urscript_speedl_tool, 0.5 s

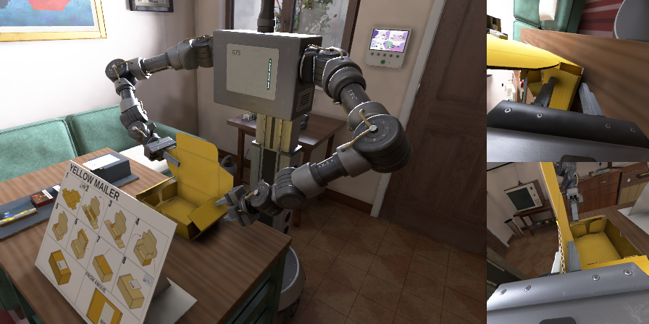R -215 481 915, 78 29 -55, -58 0 -81, 3. L -43 562 751, -61 59 53, 51 80 -31, 47. Base. Camera 629, 2 46 89, 100 -4 0

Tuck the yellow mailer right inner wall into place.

speedl(in_tool([0.000, 0.000, 0.000, 0.00, 0.00, 0.00]), a=5) # right
rq_move(245) # right
speedl(in_tool([-0.002, -0.066, 0.037, -0.66, 0.66, -0.37]), a=5) # left
rq_move(137) # left
set_base([0.000, 0.000, 0.000])
